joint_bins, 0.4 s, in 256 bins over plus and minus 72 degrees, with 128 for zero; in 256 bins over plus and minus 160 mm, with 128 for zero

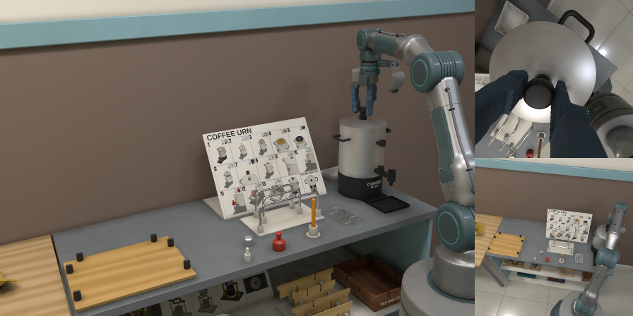R joints 11 23 65 -1 92 -123, 593 -112 1129, 0 -1 -100, -93 -37 0, 34. Torso joints 43. Base. Camera -735 950 1550, 87 -37 -33, -40 -92 -4

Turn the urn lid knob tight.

126 127 129 128 127 195 0 128 128 128 128
